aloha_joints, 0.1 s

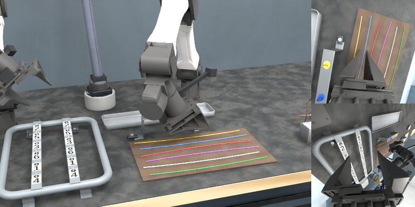R joints -6 -29 129 78 51 -1, 178 -206 992, 9 62 -78, 4 78 63, 75. L joints 38 32 91 75 114 -54, 365 193 901, 3 50 -87, 100 -9 -2, 17. Camera 1214 -282 1377, -86 34 -39, 37 93 -2
[0.660, 0.555, 1.589, 1.310, 1.996, -0.938, 0.23, -0.112, -0.503, 2.259, 1.357, 0.889, -0.026, 1.00]

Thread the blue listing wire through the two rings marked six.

[0.663, 0.588, 1.592, 1.301, 2.018, -0.942, 0.23, -0.092, -0.535, 2.252, 1.363, 0.910, -0.339, 1.00]
